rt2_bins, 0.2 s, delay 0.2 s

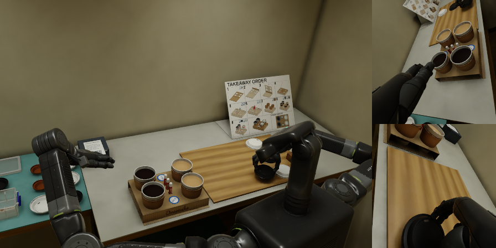R 410 -340 62, 0 0 -100, 72 69 0, 63, tips 15 8 124, 23 87 125, 7 86 125, -10 40 62, -22 40 56. L 501 398 220, 0 0 -100, -43 90 0, 30, tips 56 -104 75, 26 -143 96, 4 -153 102, -18 -145 97, -40 -123 85. Base. Camera -311 611 933, 70 -49 -51, -54 -84 7

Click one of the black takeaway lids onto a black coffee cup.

0 131 137 143 128 128 128 126 128 128 128 128 128 128 128 128 128 128 128 128 128 128 128 128 128 128 128 128 128 177 128 128 128 128 128 128 128 128 128 128 128 128 128 128 128 128 128 128
